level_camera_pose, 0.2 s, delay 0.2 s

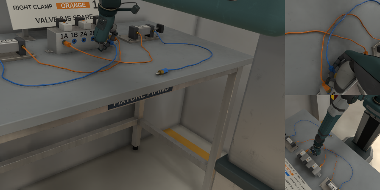R -89 326 1091, 20 64 74, -53 71 -47, 3, tips 18 33 106, 18 58 107, 7 45 63. Camera 358, 4 43 90, 100 -9 0
R478582523520564574447571453003t500500500i500500500m500500500

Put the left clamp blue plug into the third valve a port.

R476581525520566573448570451000t501512494i502489494
